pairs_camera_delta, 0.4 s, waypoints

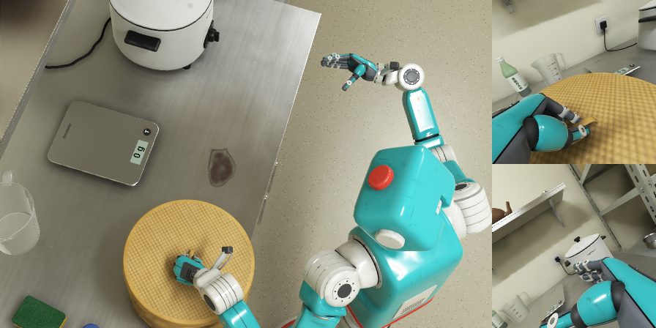R 191 -193 1754, -85 43 -29, -51 -80 31, 63, tips 10 -8 81, 14 69 82, 3 70 83, -8 70 80, -19 69 68. L -112 189 1657, 4 -14 99, 96 27 0, 0, tips 10 -25 83, 10 -37 83, 4 -29 44, -6 -27 39, -14 -27 35. Camera 1724, 7 -43 -90

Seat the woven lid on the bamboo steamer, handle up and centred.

R: rotation rx=+0.0 ry=-0.1 rz=+0.0 | L: position x=-1 y=+4 z=+9 grip=+1 thumb thumb_x=+2 thumb_y=-10 thumb_z=-3 index index_x=+2 index_y=+10 index_z=-4 middle middle_x=+0 middle_y=+0 middle_z=+1 ring ring_x=+0 ring_y=+0 ring_z=+0 little little_x=+0 little_y=+0 little_z=+1
